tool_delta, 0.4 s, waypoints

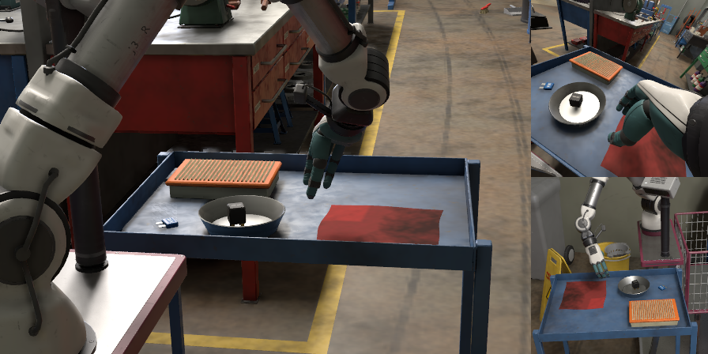R 60 480 1360, -30 95 -2, 4 3 100, 47, tips 15 16 125, 21 78 126, 4 78 125, -13 78 122. Camera 576, -1 32 95, 100 3 0

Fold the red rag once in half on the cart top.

R423469483494472516501t500500500i500500500m500499500r500499500
